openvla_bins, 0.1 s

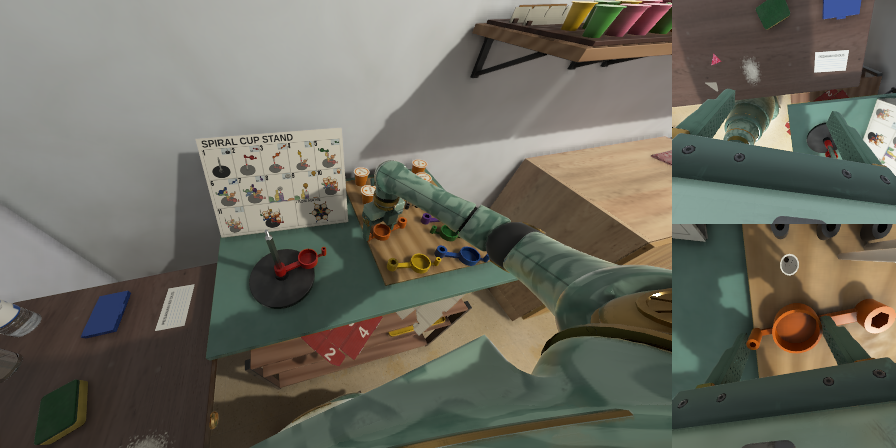R 134 22 709, -1 67 74, 88 -34 31, 83. L -472 99 220, 0 66 75, 11 -74 66, 110. Base. Camera 577, 0 -67 -75

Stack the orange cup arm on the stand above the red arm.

128 128 128 128 128 128 177 128 128 128 128 128 128 255 128 128 128
